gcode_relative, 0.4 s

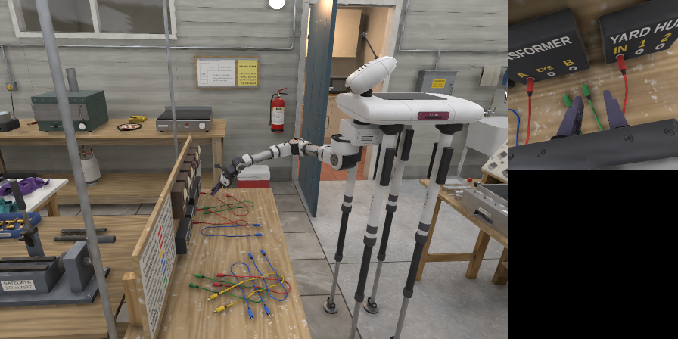R 884 -236 100, 65 -1 -76, -3 -100 -2, 32. Base. Camera 806 1383 889, -9 -92 -37, -100 9 1

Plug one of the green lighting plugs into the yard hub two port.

G91 G1 X-7.8 Y16.9 Z-24.6 A0.1 B-0.1 C0.1 S32.3
